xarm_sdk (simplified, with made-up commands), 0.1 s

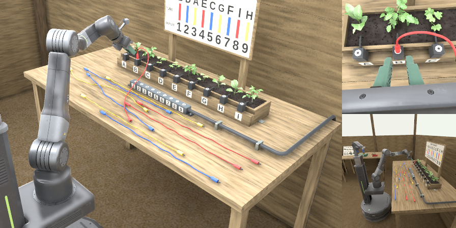R 720 289 138, 67 1 -74, 3 -100 2, 24. Base. Camera -504 -1163 866, 63 59 -50, 70 -71 4
arm.set_servo_cartesian([720.2, 289.3, 138.4, 178.5, -42.2, 2.8])
arm.set_gripper_position(185)
base.move(0.0, 0.0, 0.0)

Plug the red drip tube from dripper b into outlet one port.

arm.set_servo_cartesian([682.5, 272.9, 158.6, 174.2, -35.5, 9.9])
base.move(0.1, -0.1, 0.0)
